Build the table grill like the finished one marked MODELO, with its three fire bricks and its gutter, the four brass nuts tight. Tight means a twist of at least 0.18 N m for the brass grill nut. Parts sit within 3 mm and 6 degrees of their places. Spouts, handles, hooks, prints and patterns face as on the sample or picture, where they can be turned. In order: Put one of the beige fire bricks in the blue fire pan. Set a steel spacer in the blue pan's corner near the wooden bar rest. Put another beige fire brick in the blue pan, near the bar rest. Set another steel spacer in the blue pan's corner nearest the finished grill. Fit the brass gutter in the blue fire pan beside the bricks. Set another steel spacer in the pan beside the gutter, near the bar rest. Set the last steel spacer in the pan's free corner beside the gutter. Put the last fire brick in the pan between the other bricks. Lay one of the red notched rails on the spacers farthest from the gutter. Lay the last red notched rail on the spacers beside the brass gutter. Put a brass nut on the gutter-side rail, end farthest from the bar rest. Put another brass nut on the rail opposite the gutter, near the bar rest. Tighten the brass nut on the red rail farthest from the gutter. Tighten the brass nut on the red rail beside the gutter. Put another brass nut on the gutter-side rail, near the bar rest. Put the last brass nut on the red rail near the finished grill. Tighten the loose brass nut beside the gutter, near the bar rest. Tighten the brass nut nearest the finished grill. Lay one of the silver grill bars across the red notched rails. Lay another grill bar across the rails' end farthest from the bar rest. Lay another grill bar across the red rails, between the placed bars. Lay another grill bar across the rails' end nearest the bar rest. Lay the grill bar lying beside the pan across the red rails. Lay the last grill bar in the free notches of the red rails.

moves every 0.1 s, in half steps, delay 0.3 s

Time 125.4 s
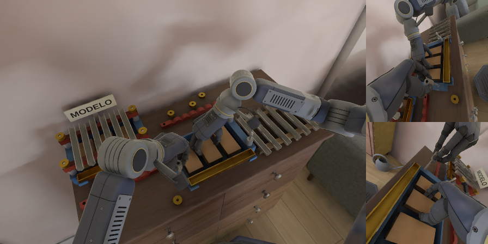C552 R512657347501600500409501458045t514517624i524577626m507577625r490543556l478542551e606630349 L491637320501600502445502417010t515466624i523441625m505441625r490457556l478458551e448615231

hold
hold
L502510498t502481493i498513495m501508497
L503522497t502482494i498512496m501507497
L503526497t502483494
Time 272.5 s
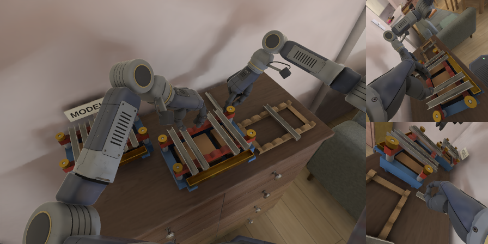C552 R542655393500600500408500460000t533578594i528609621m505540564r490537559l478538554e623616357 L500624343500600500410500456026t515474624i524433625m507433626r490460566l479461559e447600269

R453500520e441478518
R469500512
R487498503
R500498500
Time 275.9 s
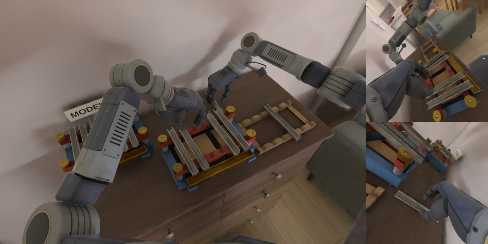C552 R526661401490599495410489457028t515525625i524567626m506568625r490540566l479539560e605613363 L500624344500600500410500456026t515474624i524433625m507433626r490460566l479461559e446600269

R503508497499502506500i500500501
R502506498498500508500
R502506498497500505500
R503508497497500505500
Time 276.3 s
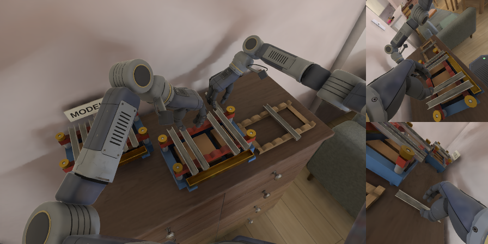C552 R526663401485599493411484458027t515526625i524568625m506568625r490540566l479539560e605615362 L500624344500600500410500456026t515474624i524433625m507433626r490460566l479461559e446600269

R503508497497502505500
R502506498499502506500
R502506498499500506500
R502506498
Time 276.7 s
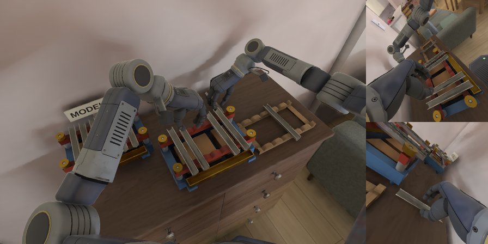C552 R526665401481598491411478459026t515526625i524567626m506568625r490540566l479539560e605617361 L500624344500600500410500456026t515474624i524433625m507433626r490460566l479461559e446600269

R501504496
R501502496
hold
R500500498
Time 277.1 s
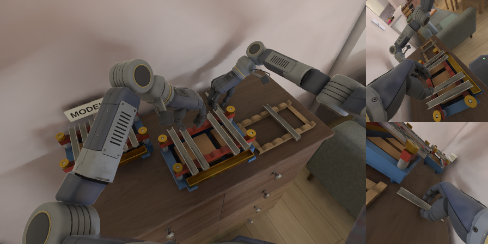C552 R526667402478597490412475459026t515526625i524567626m506568625r490540566l479539560e605618360 L500624344500600500410500456026t515474624i524433625m507433626r490460566l479461559e446600269

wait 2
R498504498
R499508496
hold
Rt499500500
hold
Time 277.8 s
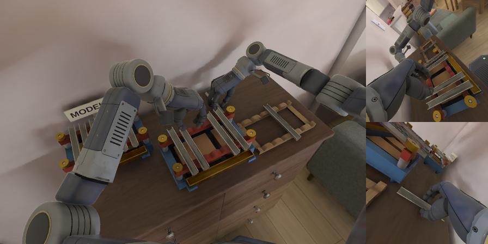C552 R526667402478597490412475459026t516526625i524567626m506568625r490540566l479539560e605618360 L500624343500600500410500456026t515474624i524433625m507433626r490460566l479461559e446600269

hold
Rt499505500i500494500m500495500
Rt500505500
Ri500493500m500495500
Rt500499500i500498499m500495500
Rt500501500i500497499m500499500
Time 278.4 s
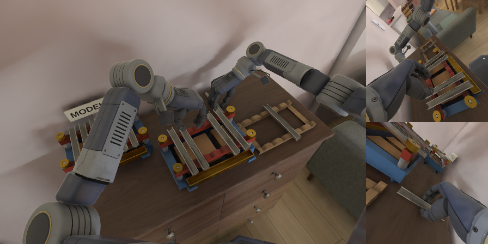C552 R526667402478597490412476459021t515529624i524565626m506565625r490540566l479539560e605618360 L500624343500600500410500456026t515474624i524433625m507433626r490460566l479461559e447600269

Rt500507498i499495498m500498498r500500499l500500499
Rt501509498r500500498l500501498
Rm500498499r500500497
Rr500500497l501500497
Rr500501498l500500498
Ri500495499r500501498
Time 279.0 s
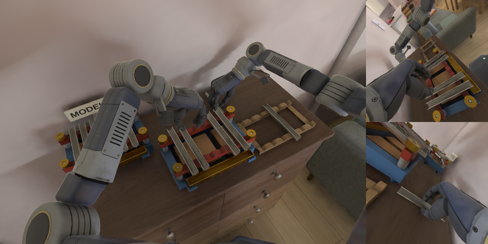C552 R526667401478597490412476459016t515531624i524562625m506562624r490540564l479539558e605618360 L500624343500600500410500456026t515474624i524433625m507433626r490460566l479461559e447600269

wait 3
R501500496
R501494496
R501482496
R500470498i499495499m500498499l501501499
R500468498t500503499m500498499e506486510
